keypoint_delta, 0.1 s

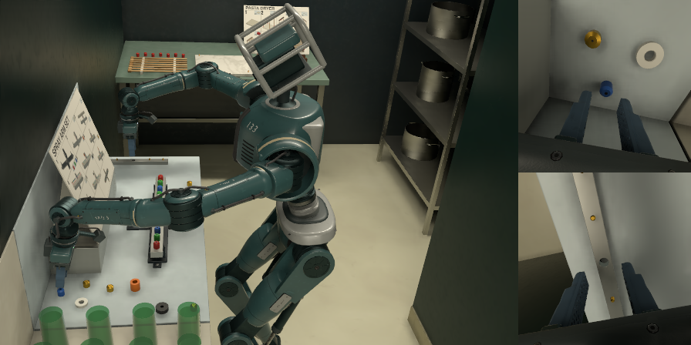R -411 984 1819, 1 100 0, 13 0 -99, 40. L -454 987 1105, -16 99 -2, 13 0 -99, 31. Base. Camera 1043, 3 50 87, 100 -6 0

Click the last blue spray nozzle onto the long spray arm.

R500500500 L495524498500501500501501500 B500500500
